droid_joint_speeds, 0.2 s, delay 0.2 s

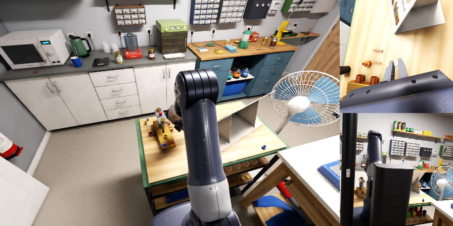R joints 2 46 92 -44 38 -81, 545 -112 91, 18 -43 -88, -92 -39 0, 12. Torso joints 578. Base. Camera 22 132 759, 71 -19 -68, -25 -97 0

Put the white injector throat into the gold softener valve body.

[-0.47, -0.03, -0.10, 0.12, 0.15, 0.02, 1.00, 0.000, 0.000, 0.000, 0.00]
